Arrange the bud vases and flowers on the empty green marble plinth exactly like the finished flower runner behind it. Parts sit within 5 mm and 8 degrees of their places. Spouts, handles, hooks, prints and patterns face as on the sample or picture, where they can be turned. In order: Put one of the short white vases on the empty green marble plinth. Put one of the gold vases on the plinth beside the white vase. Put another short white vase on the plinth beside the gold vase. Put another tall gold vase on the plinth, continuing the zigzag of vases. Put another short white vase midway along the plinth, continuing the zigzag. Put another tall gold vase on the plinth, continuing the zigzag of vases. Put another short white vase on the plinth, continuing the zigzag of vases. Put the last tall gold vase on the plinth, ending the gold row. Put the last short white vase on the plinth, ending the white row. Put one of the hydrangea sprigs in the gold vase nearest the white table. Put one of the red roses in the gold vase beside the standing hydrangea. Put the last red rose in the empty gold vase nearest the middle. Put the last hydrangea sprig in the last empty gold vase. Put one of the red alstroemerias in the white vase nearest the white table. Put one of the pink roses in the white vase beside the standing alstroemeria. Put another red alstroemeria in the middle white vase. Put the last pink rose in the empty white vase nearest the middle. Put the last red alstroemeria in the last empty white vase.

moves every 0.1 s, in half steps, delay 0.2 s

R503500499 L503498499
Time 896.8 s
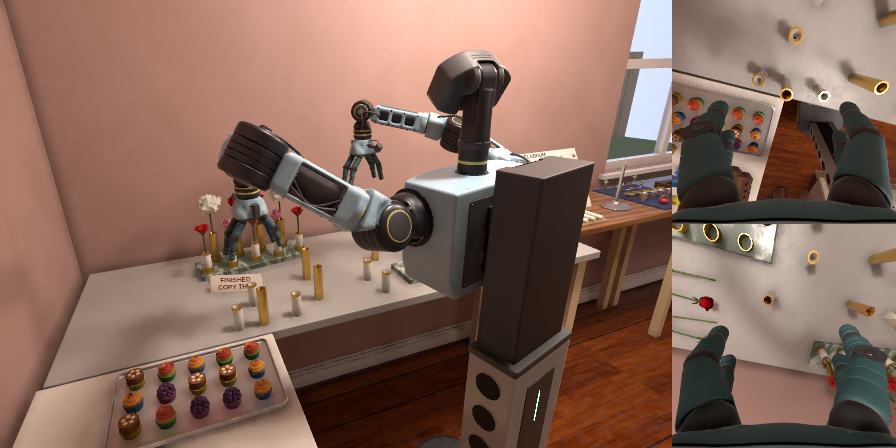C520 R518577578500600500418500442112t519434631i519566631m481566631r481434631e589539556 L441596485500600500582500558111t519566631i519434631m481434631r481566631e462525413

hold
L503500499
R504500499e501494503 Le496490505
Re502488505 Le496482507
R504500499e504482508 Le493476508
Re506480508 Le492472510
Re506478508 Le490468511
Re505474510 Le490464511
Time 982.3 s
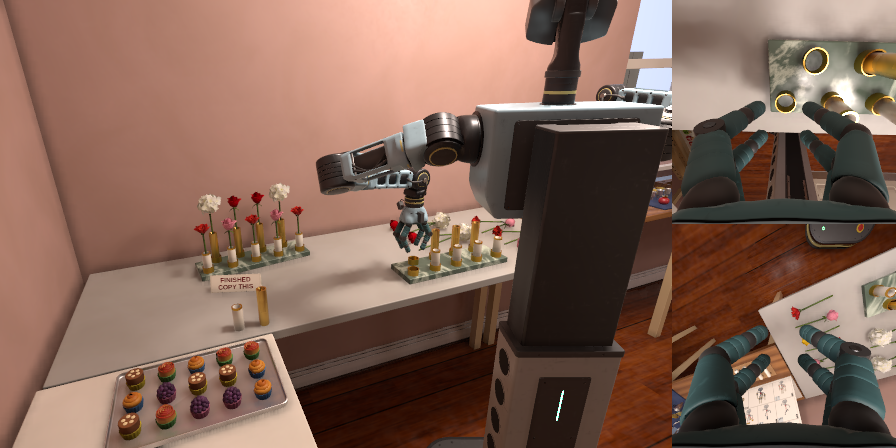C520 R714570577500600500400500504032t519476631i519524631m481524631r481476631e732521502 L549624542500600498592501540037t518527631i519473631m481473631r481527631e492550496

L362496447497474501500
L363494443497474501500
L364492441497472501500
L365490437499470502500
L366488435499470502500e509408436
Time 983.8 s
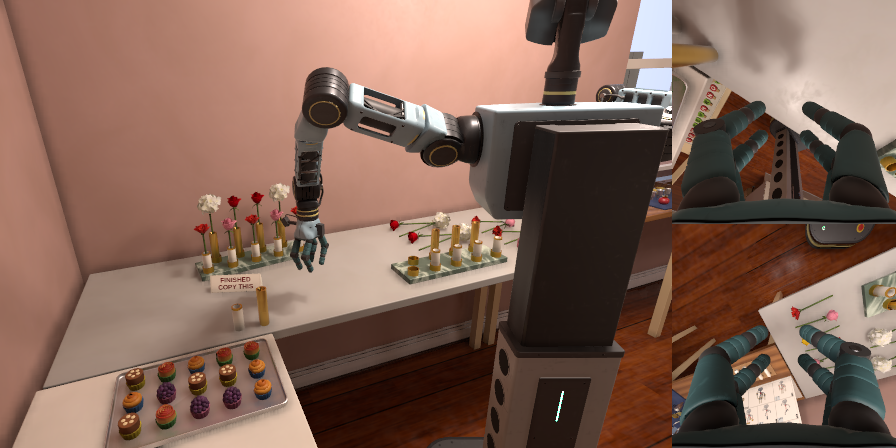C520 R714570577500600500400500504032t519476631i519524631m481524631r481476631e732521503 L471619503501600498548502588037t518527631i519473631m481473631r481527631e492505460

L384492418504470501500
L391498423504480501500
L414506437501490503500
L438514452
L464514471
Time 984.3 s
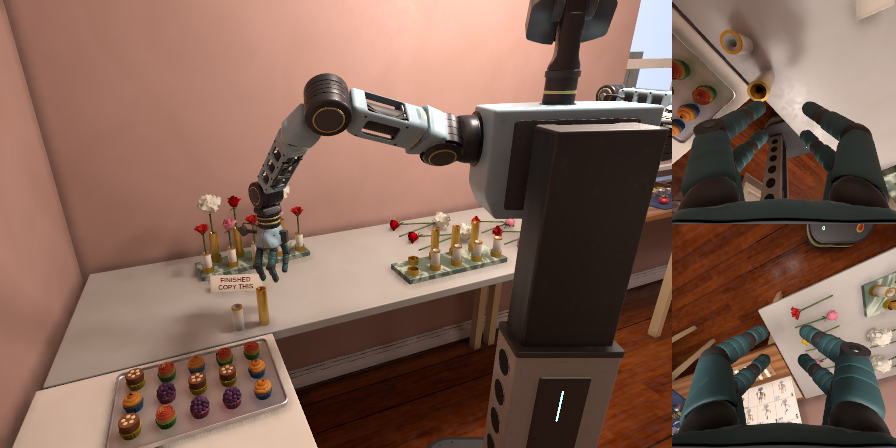C520 R714570577500600500400500504032t519476631i519524631m481524631r481476631e732521503 L448618488501600501530499595037t518527631i519473631m481473631r481527631e492510454

hold
hold
L499500496
L501498496500500500500
hold
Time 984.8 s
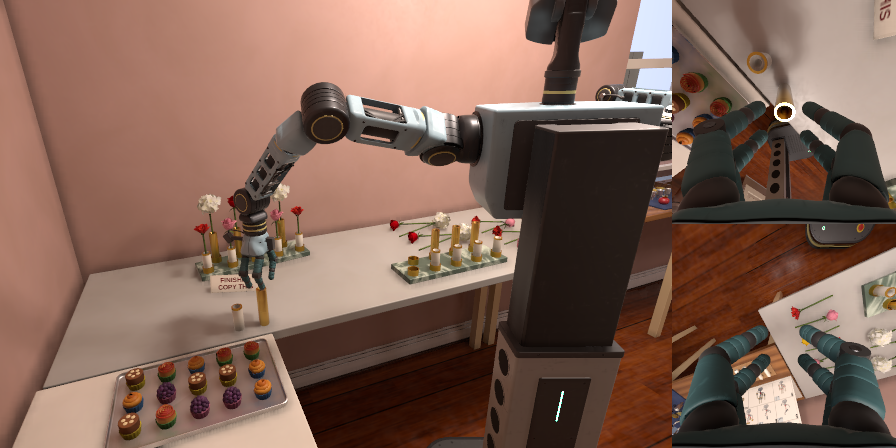C520 R714570577500600500400500504032t519476631i519524631m481524631r481476631e732521503 L443619484500600500530500596037t518527631i519473631m481473631r481527631e491512454

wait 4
L503500499
hold
hold
L502510501t500495500i500505500m500505500r500495500
L502522501
L501542503i500505500m500505500r500495500
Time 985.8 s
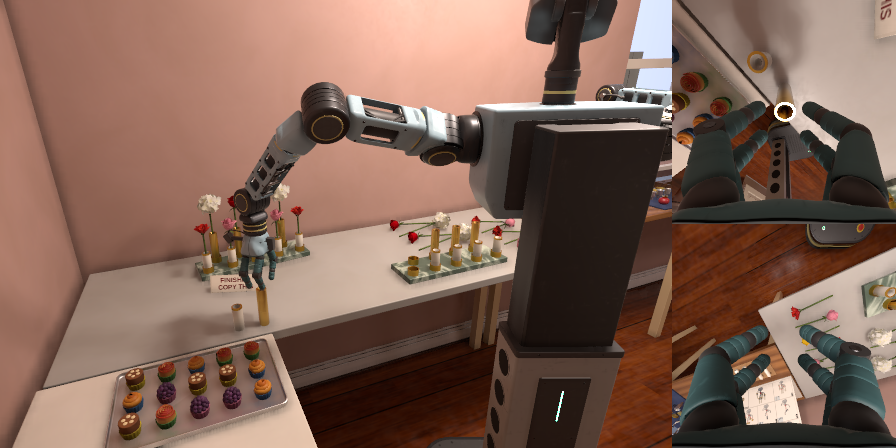C520 R714570577500600500400500504032t519476631i519524631m481524631r481476631e732521503 L443620484500600500530500596035t518526631i519474631m481474631r481526631e491512455

L500556500t500495500i500505500m500505500r500495500
L500568500i500505500m500505500r500495500
L501572498t500496500i500505500m500505500r500495500
L501568498t500496500i500505500m500505500r500495500
L501558498t500496500i500505500m500505500r500495500
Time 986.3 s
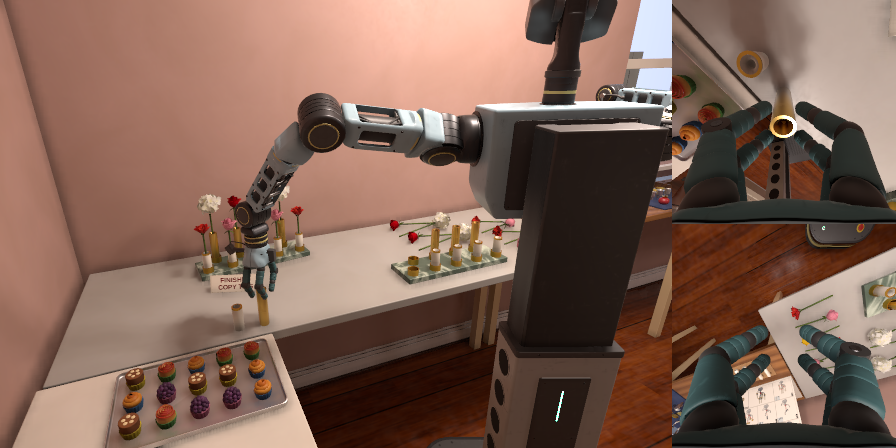C520 R714570577500600500400500504032t519476631i519524631m481524631r481476631e732521503 L443631485500600500529500596021t518518631i519481631m481482631r481518631e488519459

L501544498t500496500i500505500m500505500r500495500
L501530498t500496500i500505500m500505500r500495500
L501518498t500496500i500505500m500505500r500495500
Lt500495500i500505500m500505500r500495500
Lt500495500i500505500m500505500r500495500
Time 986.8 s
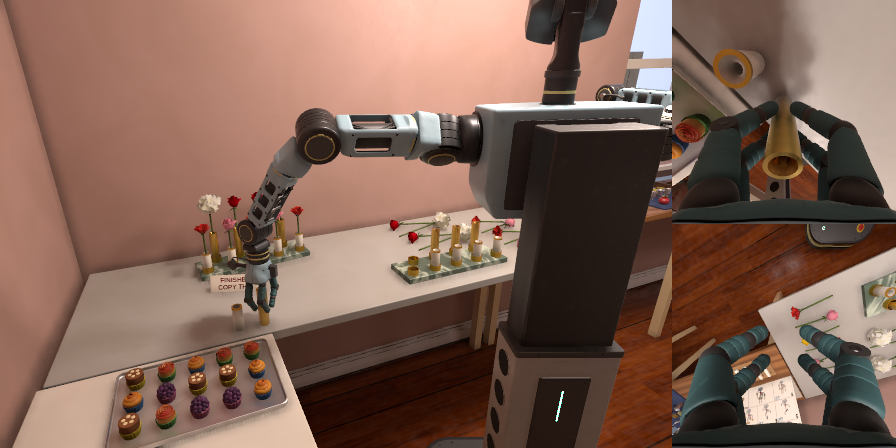C520 R714570577500600500400500504032t519476631i519524631m481524631r481476631e732521503 L443640485500600500529500596008t518512631i519488631m481489631r481512631e486525464

L503496499t500495500i500505500m500505500r500495500
L503480499t500495500i500505500m500505500r500495500
L504460499t500498500i500503499m500503499r500496499
L513446506t500495498i500509496m500509496r500491496
L523442519t500491496i500515493m500514493r500485493
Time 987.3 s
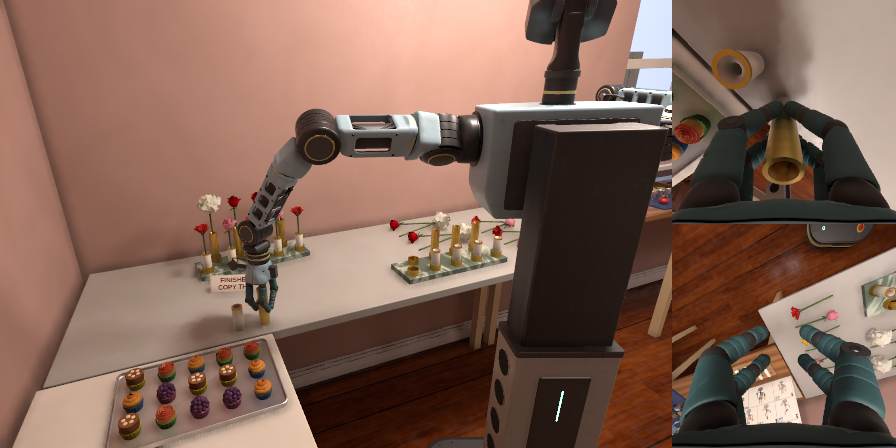C520 R714570577500600500400500504032t519476631i519524631m481524631r481476631e732521503 L443638485500600500530500596000t519507632i519492632m481492632r481507632e487523463

L548444540t500490496i500515493m500515493r500485493e512456479
L570452562501502498500t500492496
L590460577
L602470585r500488494
L609478588500502500500
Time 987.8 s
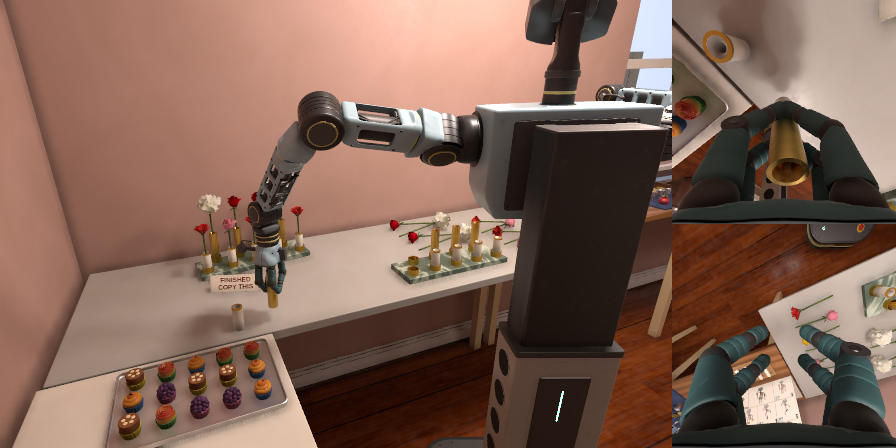C520 R714570577500600500400500504032t519476631i519524631m481524631r481476631e732521503 L455627495500600500530500595000t520503630i519497630m481497630r481503630e489514460

L613482589
L616486588501502498500
L618488587503502499500
L620490583503502499500e491520527
L620492581
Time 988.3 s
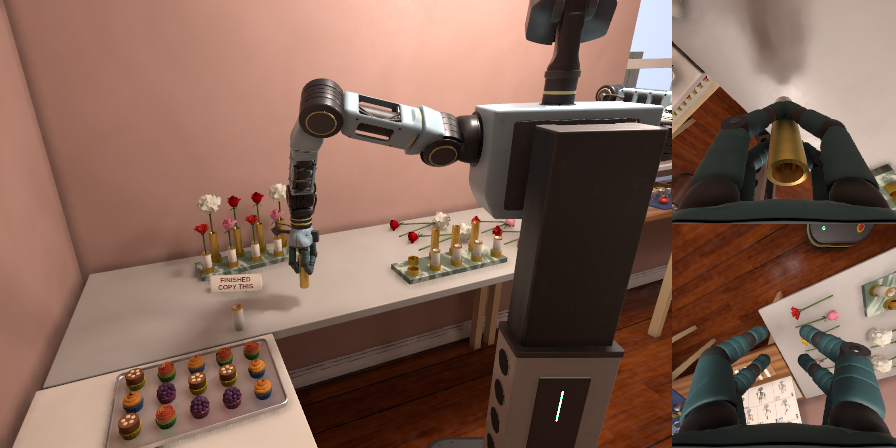C520 R714570577500600500400500504032t519476631i519524631m481524631r481476631e732521503 L477624513500600500532501595000t520503630i519497630m481497630r481503631e489511465

L621492579501502498500
L621494579
L624494576500502500500
L625494574
L626492570502502501500
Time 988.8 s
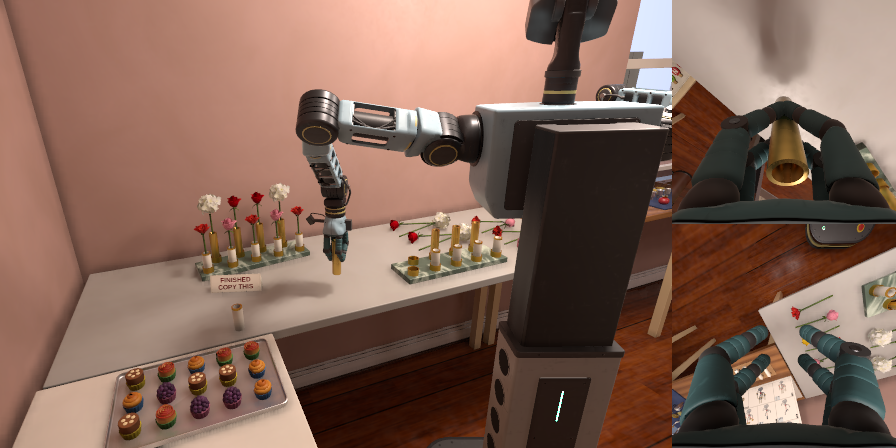C520 R714570577500600500400500504032t519476631i519524631m481524631r481476631e732521503 L501624529500600499533501594000t520503630i519497630m481497630r481503631e486518472

L627492569503502499500
L629494567
L630494565501502498500
L630496564
L631496562503504499500
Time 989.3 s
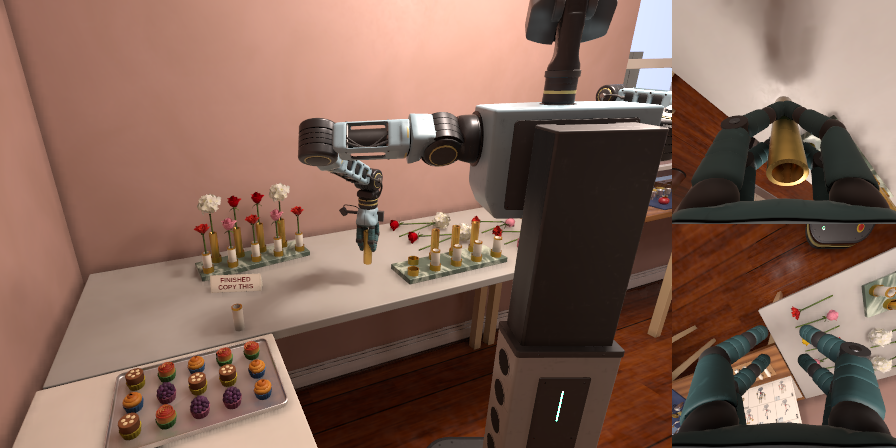C520 R714570577500600500400500504032t519476631i519524631m481524631r481476631e732521503 L524623542500600500534500594000t520503630i519497630m481497630r481503631e486535484

L632500560
L632502558e562588597
L628506552500502500500
L619512547
L595518537
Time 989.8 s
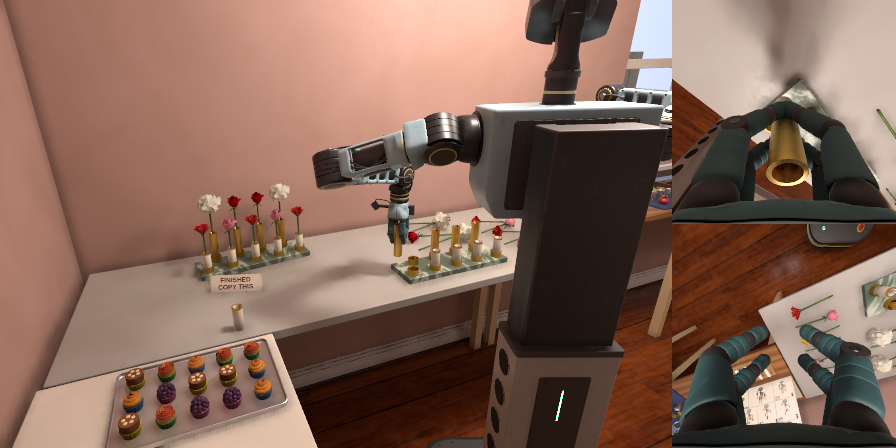C520 R714571577500600500400500504032t519476631i519524631m481524631r481476631e732521503 L553623555500600500536500593000t520503630i519497630m481497630r481503631e496554502

L569522526
L540518514
L520512505
hold
hold
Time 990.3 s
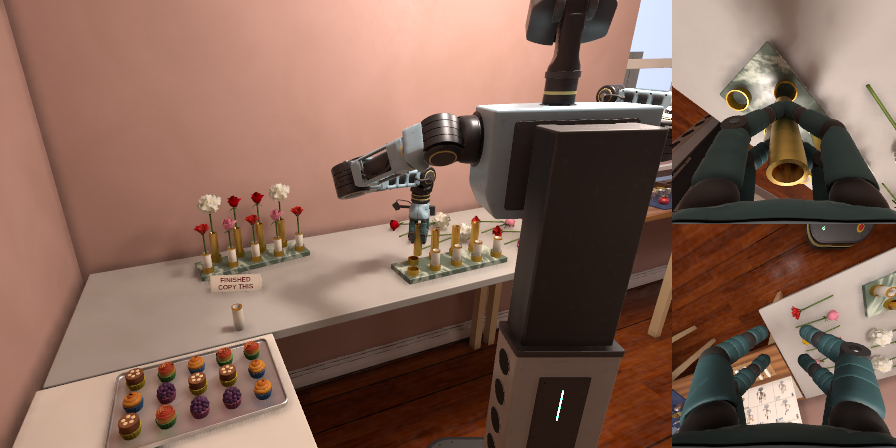C520 R714571577500600500400500504032t519476631i519524631m481524631r481476631e732521502 L564627560500600499536501593000t520503630i519497630m481497630r481503631e505561512

hold
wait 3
L497498497
hold
hold
hold
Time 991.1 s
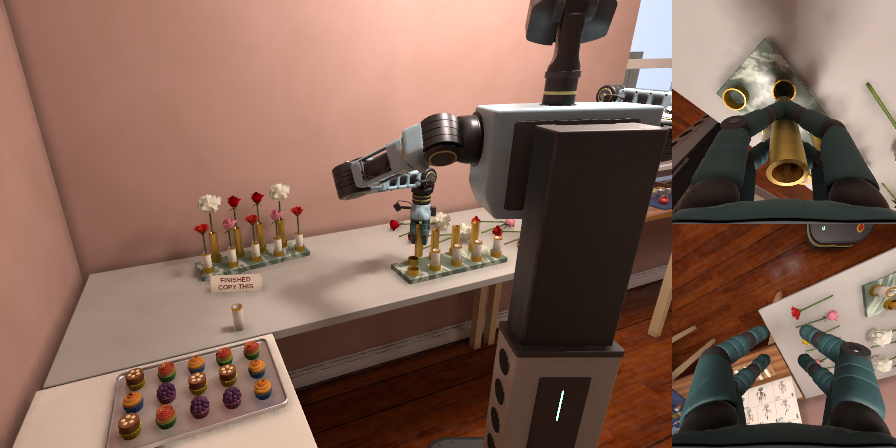C520 R714571577500600500400500504032t519476631i519524631m481524631r481476631e732521502 L564627560500600500536500593000t520503630i519497630m481497630r481503631e505562512

L487500502503500499500
L477502505504500499500
L473506506506500500500
L478510503
L485516501
L492524499
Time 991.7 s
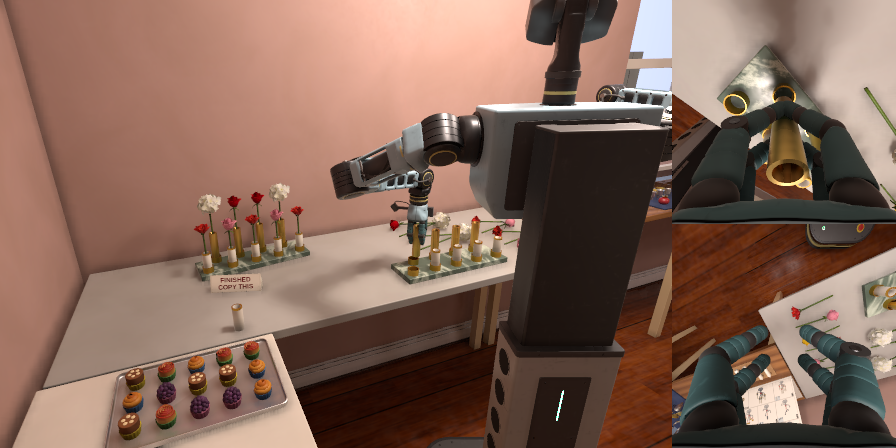C520 R714571577500600500400500504032t519476631i519524631m481524631r481476631e732521502 L561628561500600502536498593000t520503630i519497630m481497630r481503631e503561510

L496528499
L499532497
L499528497
L499522497
hold
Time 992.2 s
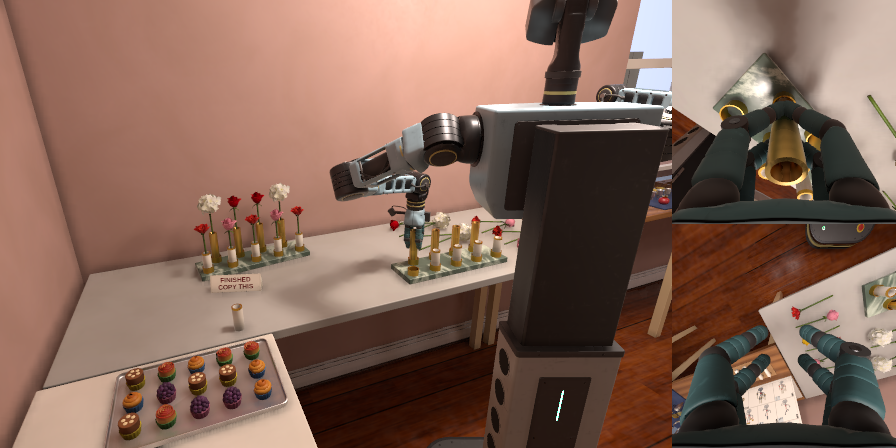C520 R714571577500600500400500504032t519476631i519524631m481524631r481476631e732521502 L560634561500600502536498593000t520503630i519497630m481497630r481503631e504562509

hold
hold
Lr500488494
L498498499t499500499i500504497m500503498r500496497
Lt499512501i500490500m500489501r500510500
L498492499t499515501i500480501m500479501r500520500
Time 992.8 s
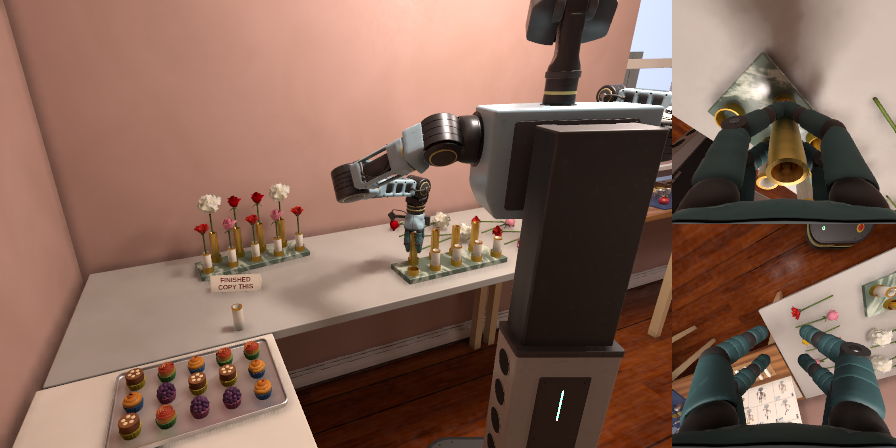C520 R714571577500600500400500504032t519476631i519524631m481524631r481476631e732521502 L560635561500600503536497593000t520504630i519497630m481497630r481503631e504563509

L499476497t499518501i500478501m500477501r500522501
L499456497t499515501i500483501m500483501r500519501
L499428497t500508500i500493500m500493500r500508500
L499408497t500503500r500502500
L494406498r500498500
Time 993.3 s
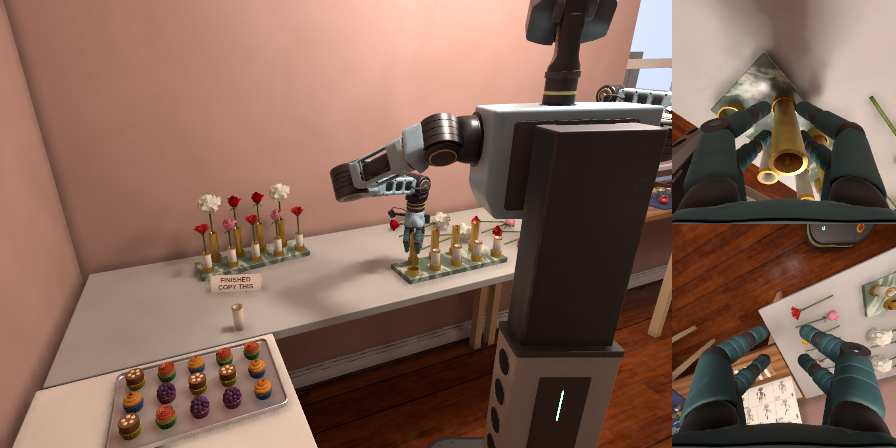C520 R714571577500600500400500504032t519476631i519524631m481524631r481476631e732521502 L560629561500600503536497593034t518525631i519475631m481475631r481526631e503561509

L487420495t500499500
L467446493498496499500
L441472486497492497500
L410494480495486496500
L385510471495482496500
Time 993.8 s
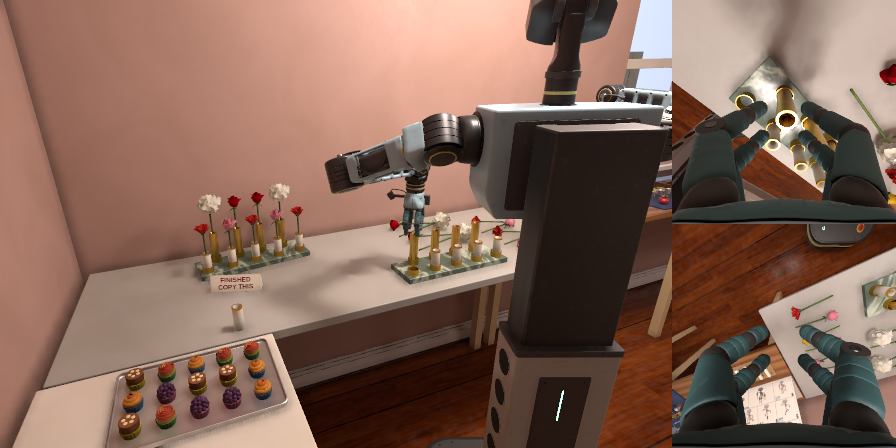C520 R714571577500600500400500504032t519476631i519524631m481524631r481476631e732521502 L557616561500600503535497594033t519525631i519475631m481475631r481525631e499555507

L368518466495478496500
L361524461492476497500
L360526459492474497500
L362528459494474498500
L363528455494474498500
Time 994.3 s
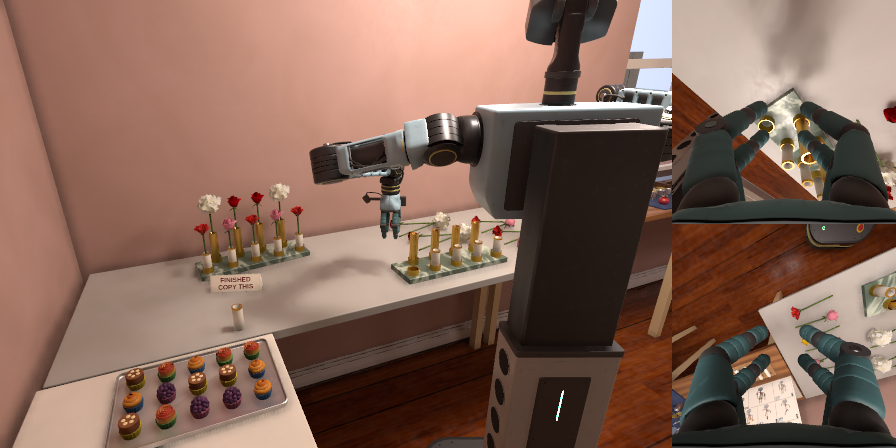C520 R714570577500600500400500504032t519476631i519524631m481524631r481476631e732521502 L531619554504600498521501598033t519524631i519475631m481475631r481524631e489544493

L364528454496474501500
L363526449496474501500
L364526445496474501500
L366524442497474501500
L367522438497474503500
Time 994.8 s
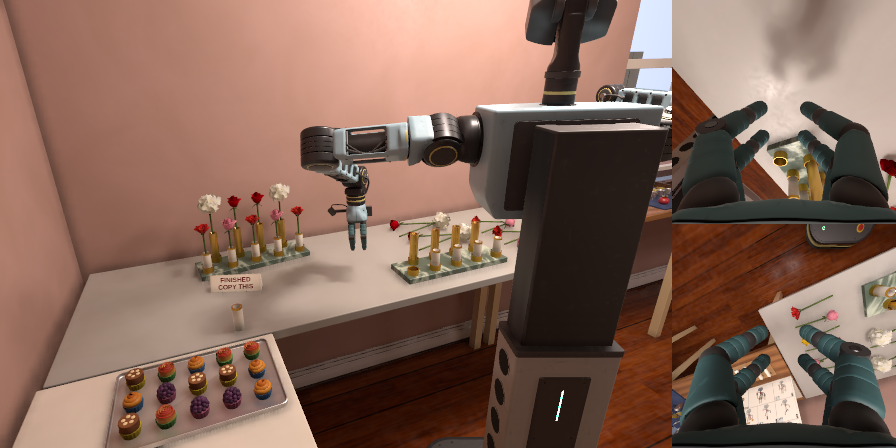C520 R714570577500600500400500504032t519476631i519524631m481524631r481476631e732521503 L504625545506600496503504600033t519524631i519475631m481475631r481524631e486532482

L368518434497474503500
L372516429497474503500
L374512423499474504500
L378510418499474504500
L380504413501474504500
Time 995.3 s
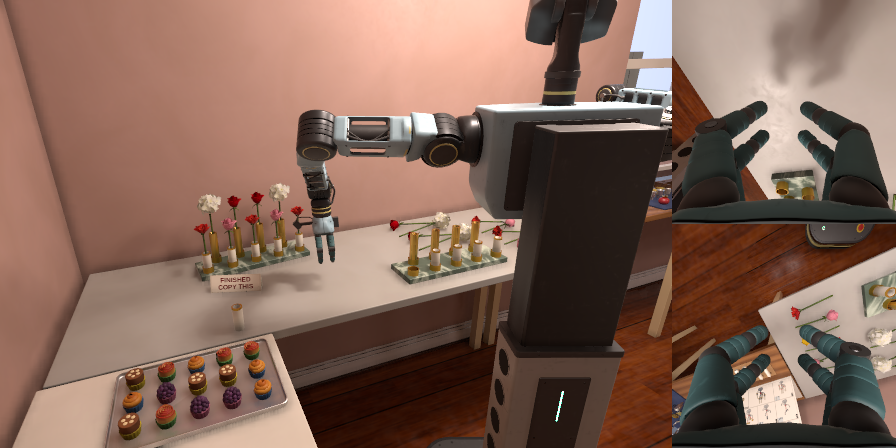C520 R714570577500600500400500504032t519476631i519524631m481524631r481476631e732521503 L480629533506600494486506599033t519524631i519475631m481475631r481524631e485525477

L383502409501474504500e501486477
L387496404501472504500
L393494400501472504500
L396492395502474507500
L400490392502474507500
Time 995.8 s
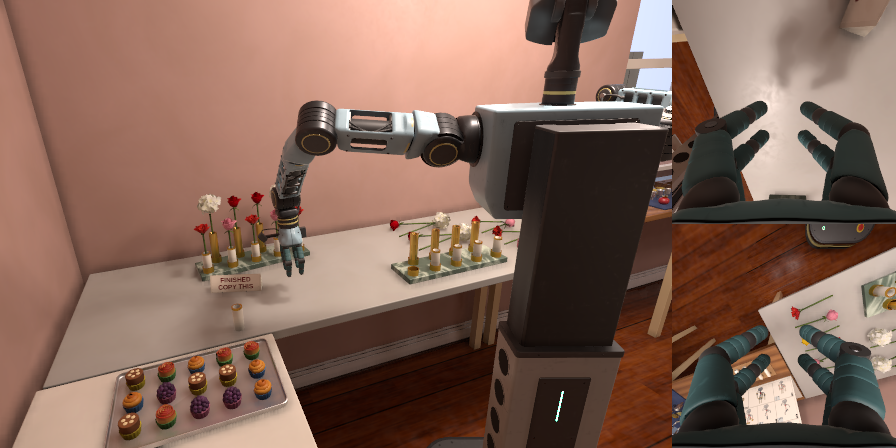C520 R714570577500600500400500504032t519476631i519524631m481524631r481476631e732521503 L457630516505600496468506595033t519524631i519475631m481475631r481524631e486521473

L403488389502474507500
L408488386502474505500
L414490386504476506500
L423494391504478506500
L439504412502484505500
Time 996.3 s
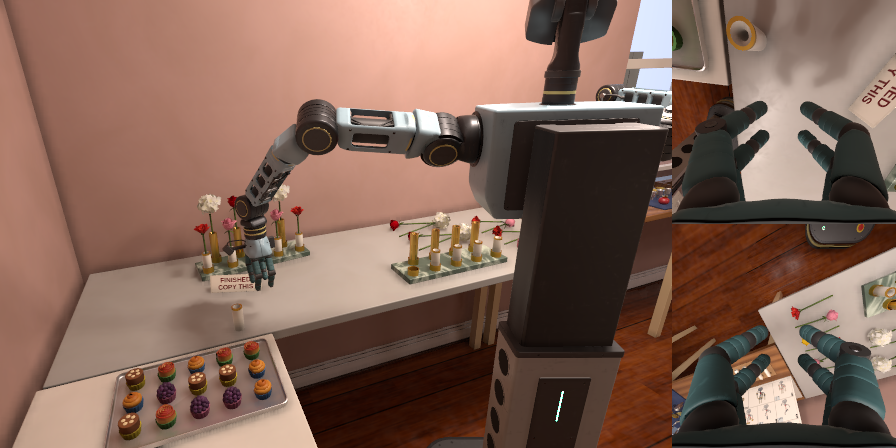C520 R714570577500600500400500504032t519476631i519524631m481524631r481476631e732521503 L437628495502600498451503587033t519524631i519475631m481475631r481524631e486521470

L459510435501490504500
L475512462
hold
hold
L499500496
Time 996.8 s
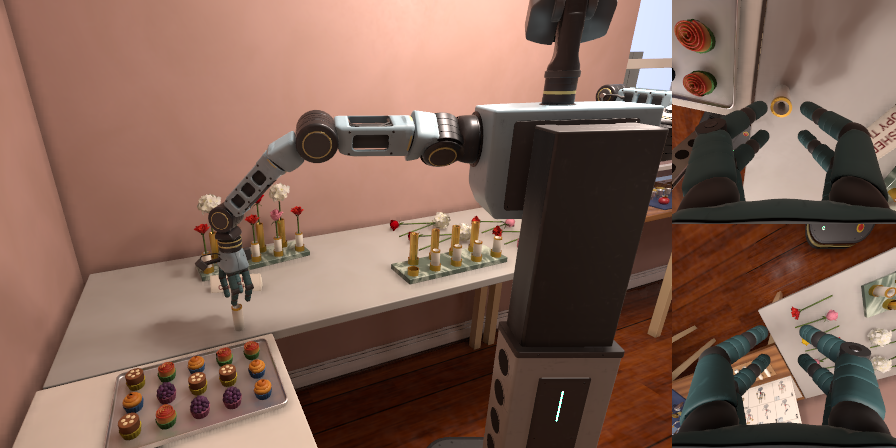C520 R714570577500600500400500504032t519476631i519524631m481524631r481476631e732521503 L427629480500600500444500583033t519524631i519475631m481475631r481524631e485526470

hold
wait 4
L505498498
hold
hold
L503498499
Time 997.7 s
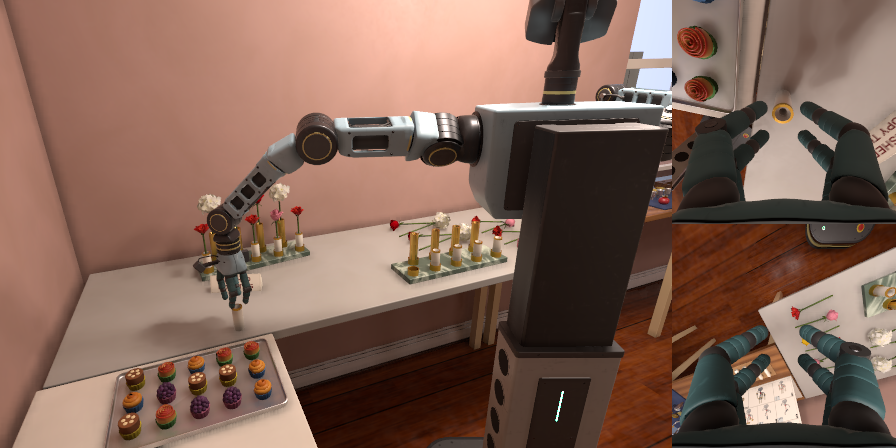C520 R714570577500600500400500504032t519476631i519524631m481524631r481476631e732521503 L427630480500600499444500583033t519524631i519475631m481475631r481524631e485526470

hold
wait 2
L501510498t500496500i500505500m500505500r500495500
L501522496
L501538496503500499500t500496500r500495500
L501548498t500496500i500505500m500505500r500495500
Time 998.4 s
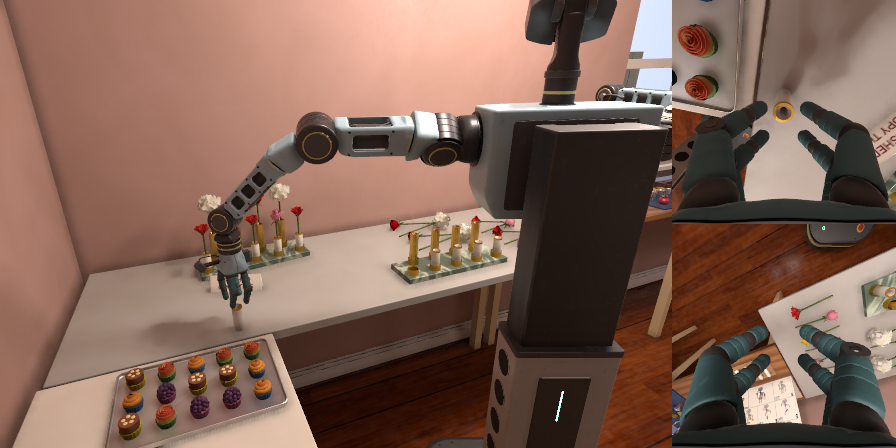C520 R714570577500600500400500504032t519476631i519524631m481524631r481476631e732521503 L427630480500600500444500583029t519523631i519477631m481477631r481522631e485527471

L500552500t500496500i500505500m500504500r500495500
L500552500t500496500m500504500r500495500
L500544500499500502500t500496500i500505500m500504500r500495500
L501534498t500496500i500505500m500504500r500495500
Lt500496500m500504500r500495500
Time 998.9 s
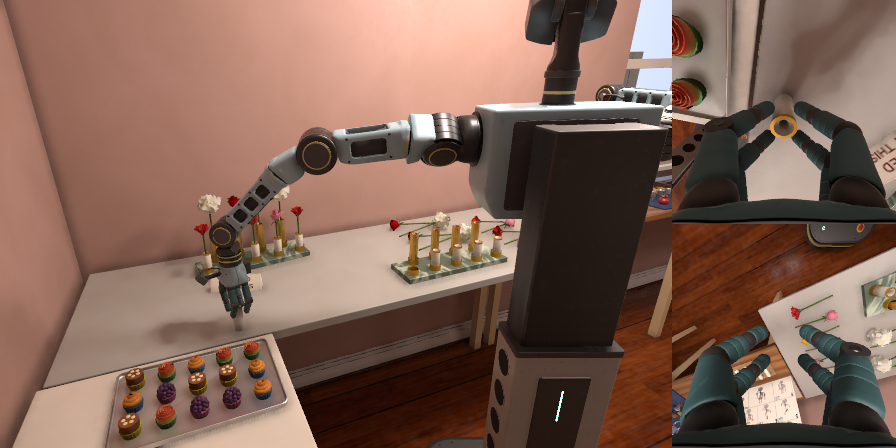C520 R714570577500600500400500504032t519476631i519524631m481524631r481476631e732521503 L427640480501600501443500582017t519517631i519483631m481483631r481515631e486537477

Lt500496500i500505500m500504500r500495500
Lt500496500i500505500m500504500r500495500
L501500498t500496500i500505500m500504500r500495500
Lt500496500i500499500m500504500r500499500
L501496498t500495500i500499500m500504500r500501500
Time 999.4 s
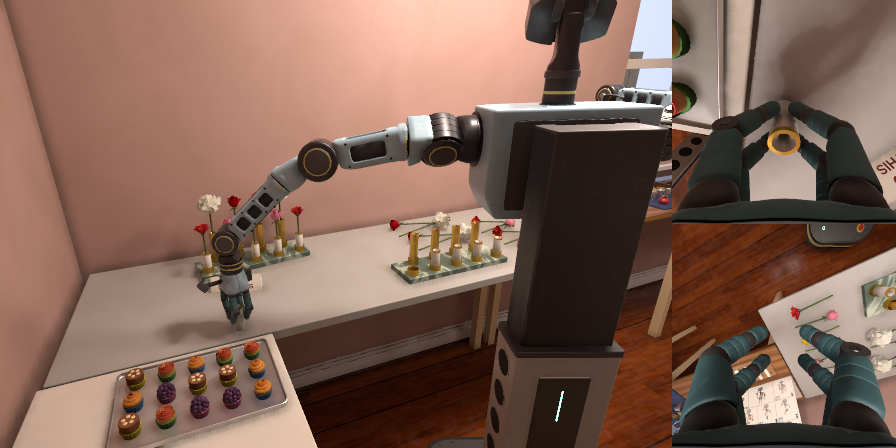C520 R714570577500600500400500504032t519476631i519524631m481524631r481476631e732521503 L427643480500600500443500582004t519511631i519490631m481489631r481509631e486540479

L501480498t500501500m500505500
L503462499t500499499i500506498m500503499r500495498
L508450507t500496497i500510496m500507496r500489496
L516452520t500492496i500514494m500511494r500485493
L533464545t500492497m500511494r500487494
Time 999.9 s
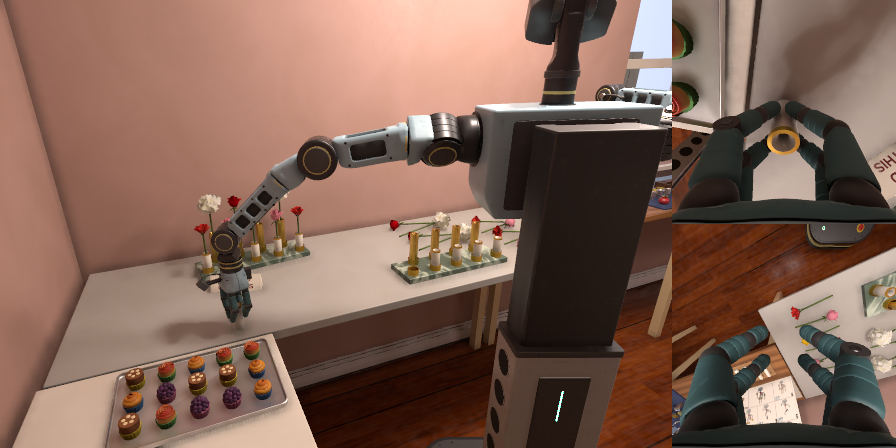C520 R713570577500600500400500504032t519476631i519524631m481524631r481476631e732521503 L427640480500600500443500582002t519509631i519490631m481492631r481508631e485535476

L548476569r500488494
L566490590i500511495
L582498600r500488494
L594504602
L604504599
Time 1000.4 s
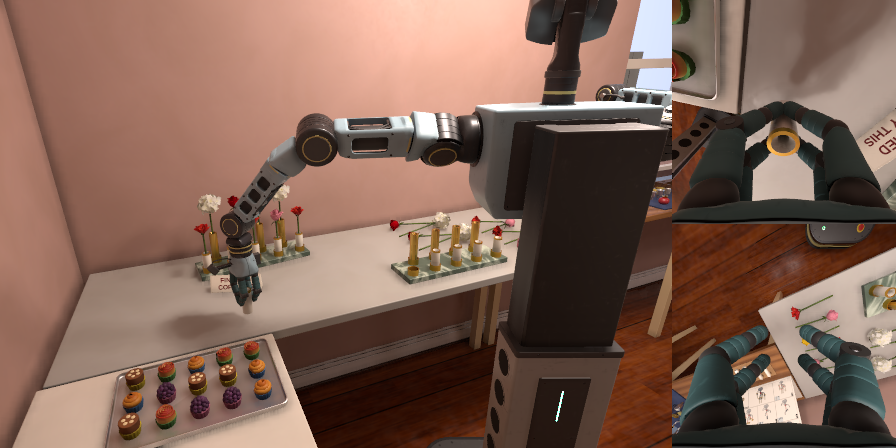C520 R714570577500600500400500504032t519476631i519524631m481524631r481476631e732521503 L435635491500600500443500582000t519506630i519493630m481494630r481506630e485525471

L610506592
L616504586
L620502581
L623498574
L627496569
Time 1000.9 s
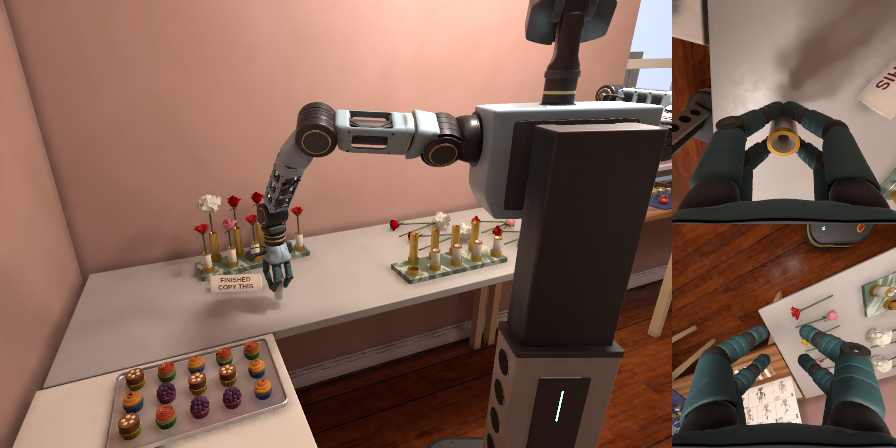C520 R714570577500600500400500504032t519476631i519524631m481524631r481476631e732521503 L458637512499600500444500583000t519506630i519493630m481494630r481505630e486521473

L629494563
L633490556
L634488552
L636486548
L635484544501500498500
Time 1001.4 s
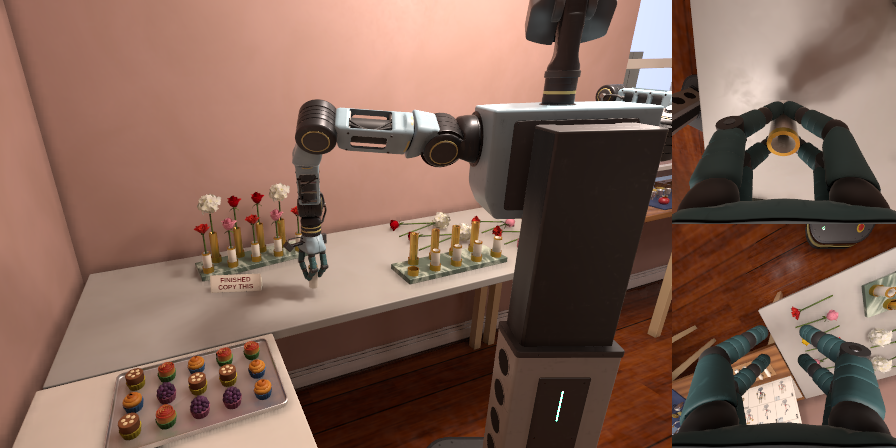C520 R714570577500600500400500504032t519476631i519524631m481524631r481476631e732521503 L481636524499600500444500583000t519506630i519493630m481494630r481506630e486522476

L636484542
L637482538
L638482536
L638482534
L639482533
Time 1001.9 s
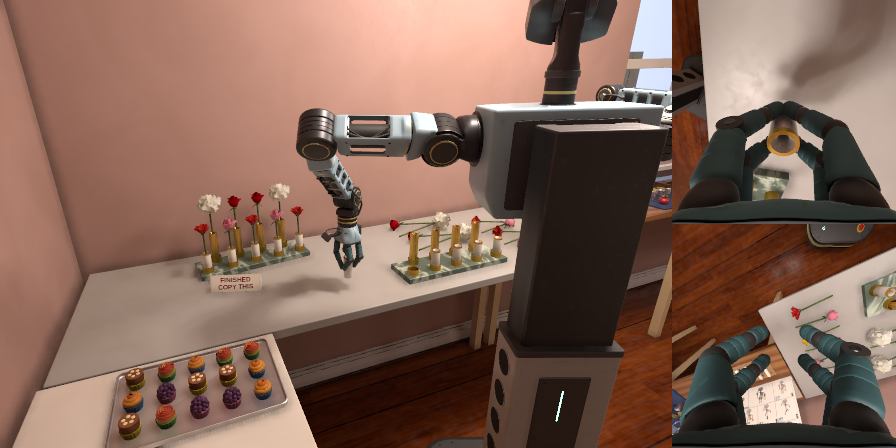C520 R714570577500600500400500504032t519476631i519524631m481524631r481476631e732521503 L511633534500600500444500583000t519506630i519493630m481494630r481506630e485529480

L640482531
L640482529
L640484529
L635488525500502500500
L628492522
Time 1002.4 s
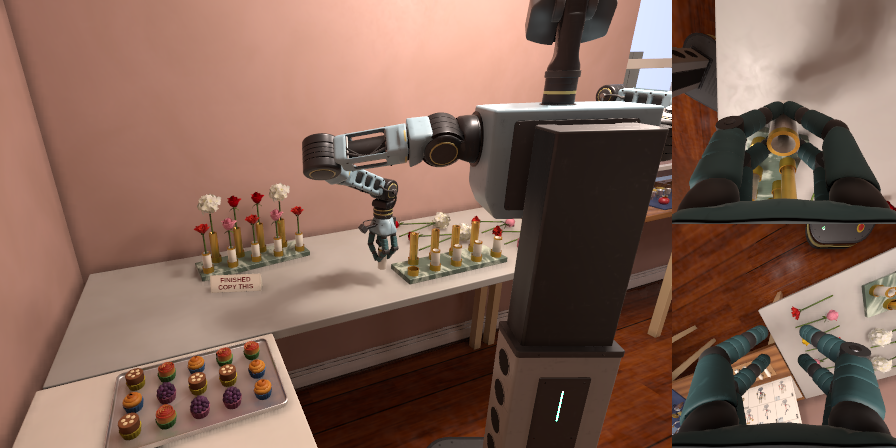C520 R714570577500600500400500504032t519476631i519524631m481524631r481476631e732521503 L536630540500600500444500583000t519506630i519493630m481494630r481506630e489546490

L604502517
L576508511
L547510505503500499500
hold
L509502499
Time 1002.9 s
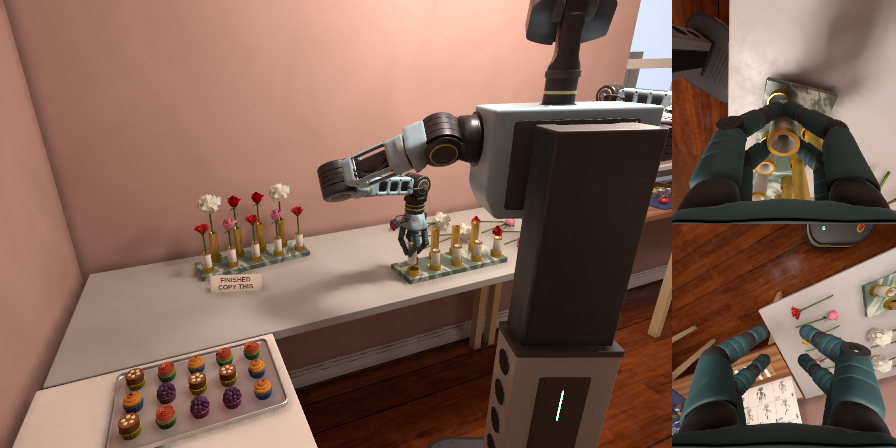C520 R714571577500600500400500504032t519476631i519524631m481524631r481476631e732521503 L558630544499600500444500583000t519506630i519493630m481494630r481506630e498561500

hold
hold
hold
hold
hold
L497500497
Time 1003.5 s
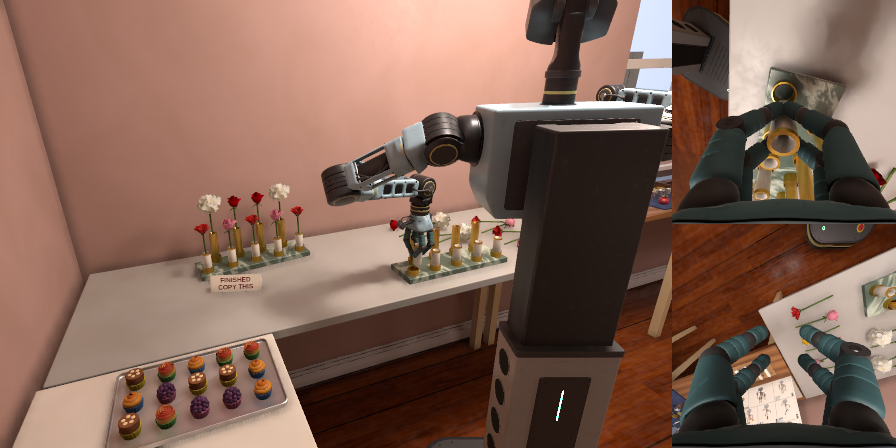C520 R714571577500600500400500504032t519476631i519524631m481524631r481476631e732521503 L560630544500600501444499583000t519506630i519493630m481494630r481506630e498561500

hold
hold
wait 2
L490500492
L483502488
L479506487
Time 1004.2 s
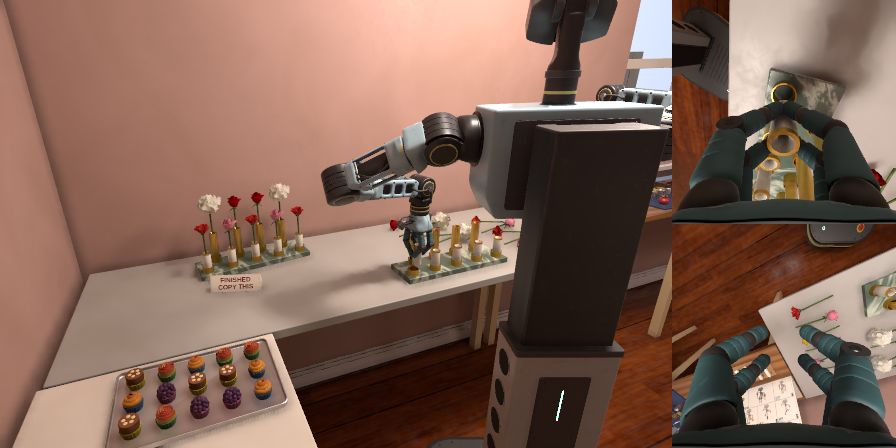C520 R714571577500600500400500504032t519476631i519524631m481524631r481476631e732521503 L559631544500600501444499583000t519506630i519493630m481494630r481506630e498561500

L481510487
L488518492
L493524496
L497530497
L499530497
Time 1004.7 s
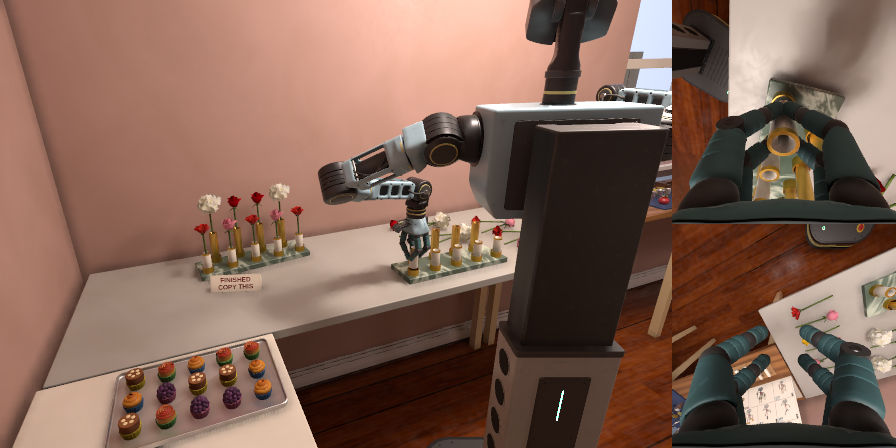C520 R714570577500600500400500504032t519476631i519524631m481524631r481476631e732521503 L556633542500600501444500583000t519506630i519493630m481494630r481506630e496560497

L499528497i500511495
L499520497
L499512497500500500500
hold
hold
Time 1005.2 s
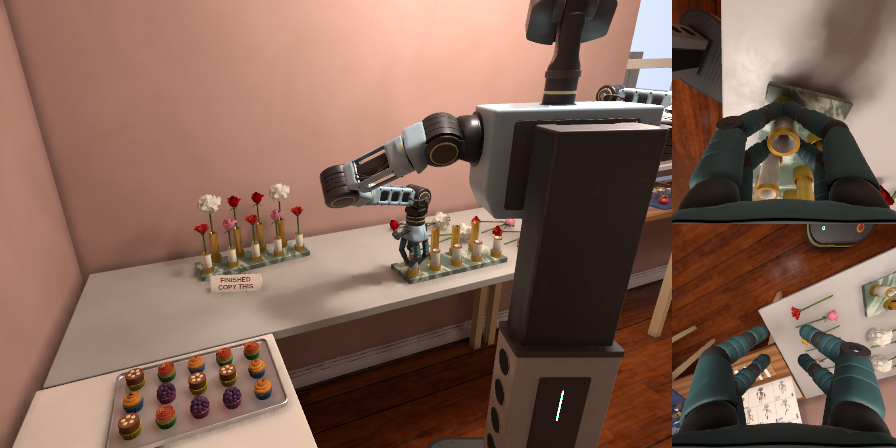C520 R714571577500600500400500504032t519476631i519524631m481524631r481476631e732521503 L556638542500600500444500583000t519506630i519493630m481494630r481506630e497562497

hold
Lt500497498i500508496m500508496r500491495
L498498499t500506500i500498499m500497499r500502499
L498496499t500516501i500486501m500485501r500515501
L498490499t499517501i500482501m500481501r500519501
L501474498t499515501i500481501m500481501r500520500
L501456498i500490500m500490500r500511500
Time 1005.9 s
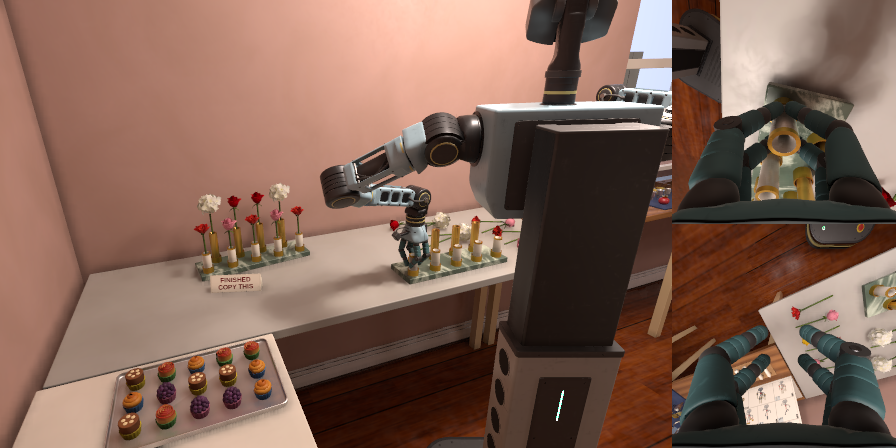C520 R714571577500600500400500504032t519476631i519524631m481524631r481476631e732521503 L556638542500600500444500583012t519515630i519487630m481487630r481512631e497562497

L498432499t500503500i500496500m500496500r500504500
L495414502e485462507
L482408515m500501500
L466410533
L443418555498500499500
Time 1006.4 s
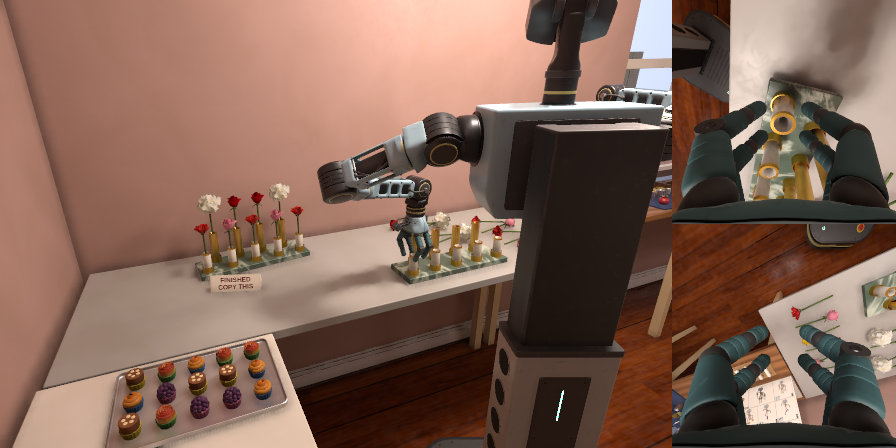C520 R714571577500600500400500504032t519476631i519524631m481524631r481476631e732521503 L556627542500600501444499583035t518526631i519474631m481474631r481526631e495556498

L424426573
L411436588
L404444594
L401450597
L401454599
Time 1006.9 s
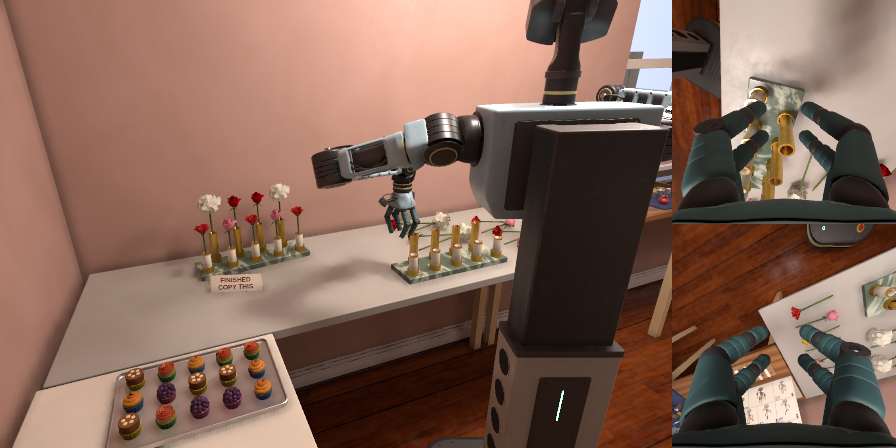C520 R714571577500600500400500504032t519476631i519524631m481524631r481476631e732521503 L543612555500600500444500583035t518525631i519474631m481474631r481526631e492549498

L401460597
L407464593
L420470579
L440476560
L462484536
